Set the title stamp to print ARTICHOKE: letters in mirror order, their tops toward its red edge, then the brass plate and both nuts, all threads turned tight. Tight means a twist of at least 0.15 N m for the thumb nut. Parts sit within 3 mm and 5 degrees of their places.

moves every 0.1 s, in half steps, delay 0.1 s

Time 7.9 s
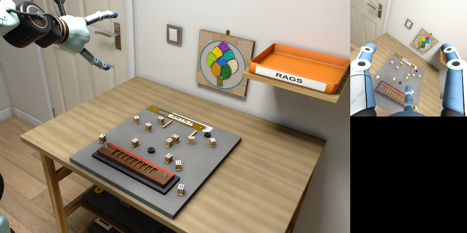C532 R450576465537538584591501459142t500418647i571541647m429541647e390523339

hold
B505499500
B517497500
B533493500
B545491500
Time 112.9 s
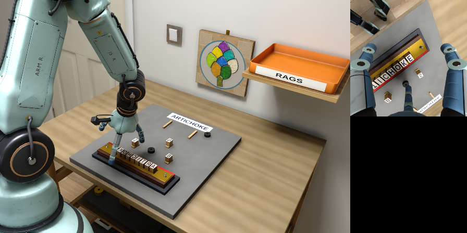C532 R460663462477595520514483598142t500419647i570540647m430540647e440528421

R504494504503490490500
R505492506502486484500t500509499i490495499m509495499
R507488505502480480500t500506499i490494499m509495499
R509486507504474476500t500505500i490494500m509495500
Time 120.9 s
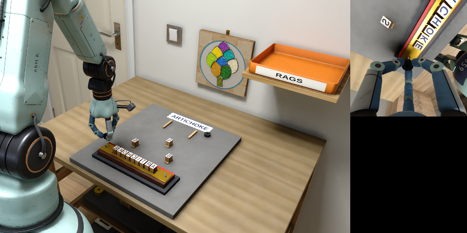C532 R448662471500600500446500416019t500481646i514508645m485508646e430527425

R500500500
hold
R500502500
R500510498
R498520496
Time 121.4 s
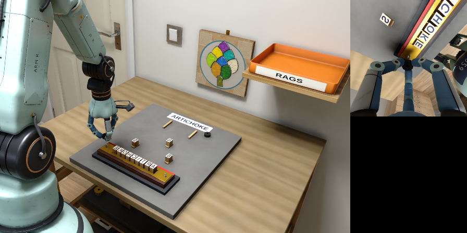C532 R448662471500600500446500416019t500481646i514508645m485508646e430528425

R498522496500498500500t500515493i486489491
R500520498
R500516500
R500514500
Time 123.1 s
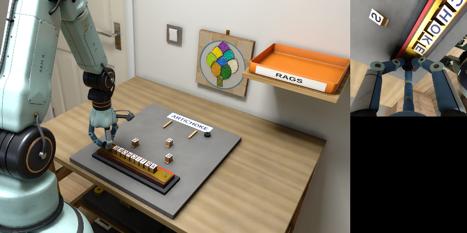C532 R448671470500600500428500430019t500481646i514508645m485509646e432531432

R500504502500610500500t500515493i486488491m514488491
R500502502500612502500
R500502502500612502500
R502504502500612500500
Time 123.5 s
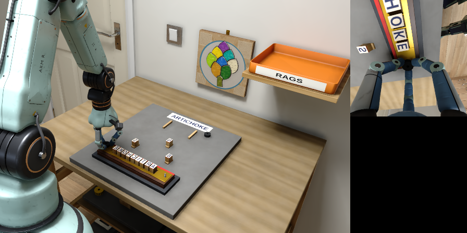C532 R447671470500600500400500506019t500482646i514507645m485509646e432531432

R502504502500612500500
R502502502500612502500
R502504502500614502500
R502504502500614500500
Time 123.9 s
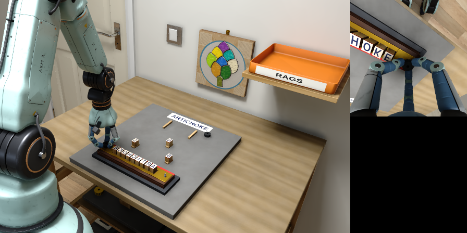C532 R447671471500600500438500578019t500482646i515507646m485509646e432531432

R502502500500614500500
R502504500500612500500
R502504498500612502500
R500502498500614502500
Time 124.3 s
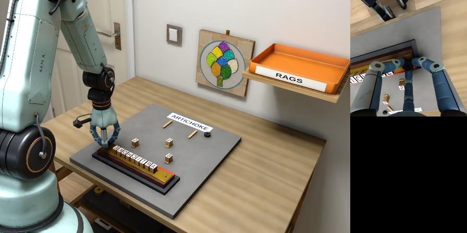C532 R448671471500600500505500600019t500482646i515507646m485509646e432531432

R500504498500614500500
R500504498500612500500i485489491m513486491
R500502498500614500500
R500504498500614500500
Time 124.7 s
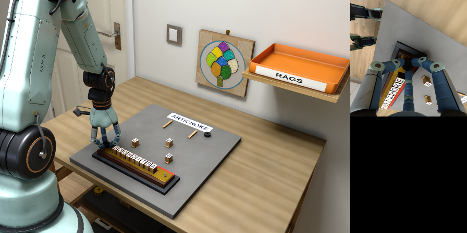C532 R448671471500600500584500554019t500482646i514507646m485509646e432531432

R498504498500612500500
R498502498500614500500
R498504498500614500500
R498504500502614500500
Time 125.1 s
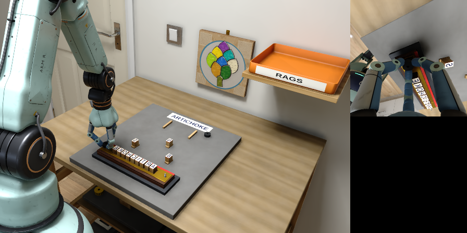C532 R448671471500600500599500483019t500482646i514508646m485509646e433531432

R498502500502612500500
R498502500500614500500
R498504502500614502500
R498504502500614502500
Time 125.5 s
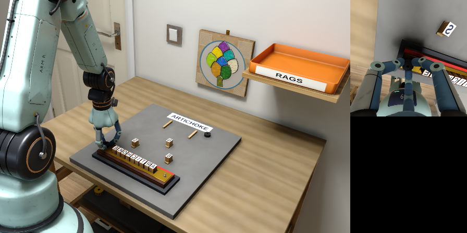C532 R448671470500600500545500411019t500482646i514508646m485509646e433531432

R498502502500612500500
R498502502500606500500
R498504502500568500500
hold
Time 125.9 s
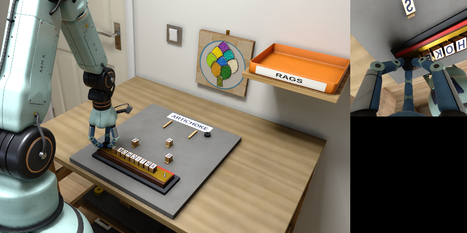C532 R448671470500600500487500401019t500482646i514507646m485509646e433531432

hold
hold
R500496502t500508497i492494496m506493496
R500490502500494500500t500499500i499500500m501500500
R500492502500454500500t500498500i502501500m498501500
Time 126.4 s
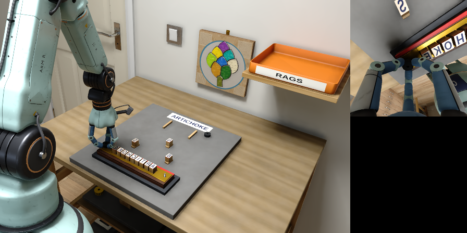C532 R448670470500600500486500401020t500481646i515508646m485509646e432531432

R500494502500412500500t500496500i503502500m497502500
R500496502500392500500
R498500500500390500500
R500500500500388500500i503501500m498501500
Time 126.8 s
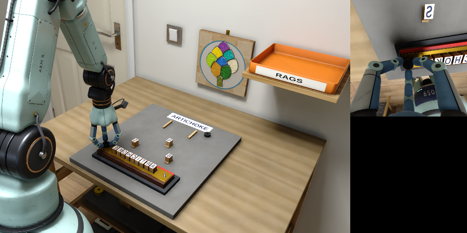C532 R448669471500600500548500412027t500477646i517510646m482511646e432530431

R500500500500388500500i503502500m498501500
R500500500500388500500t500499500
R500500500500388500500
R500500500500388500500i501501500
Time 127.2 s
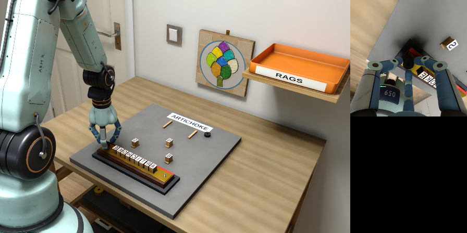C532 R448669471500600500599500488031t500476646i520512646m480512646e432530431

R500500500500388498500m499501500
R500500498500388498500
R500500500500388500500
R500500500500388500500
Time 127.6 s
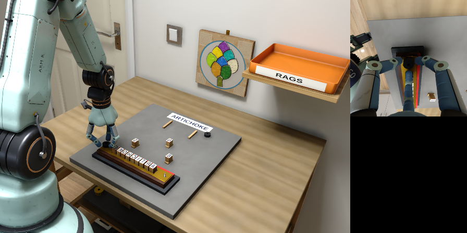C532 R448669471500600500576499565032t500476646i521512646m479512646e432530431

R500502500498388500500
R500502500498388500500
R500500500500388500500
R500498500500388500500
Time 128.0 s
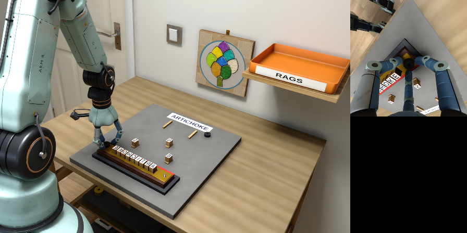C532 R448670471500600500502500600033t500476646i521512646m479512646e432530431

R500500500500388498500
R500500500500388498500
R500500500500390500500
R500500500500390500500
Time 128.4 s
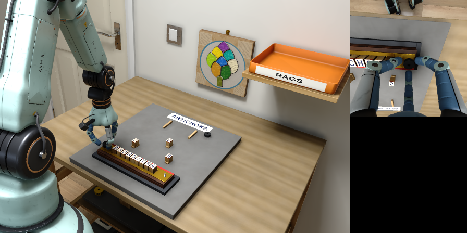C532 R448669471500600500427500568033t500476646i521512646m479513646e432530431

R500500500500388500500
R500500500500388498500
R500500500500388498500
R500500500500388500500
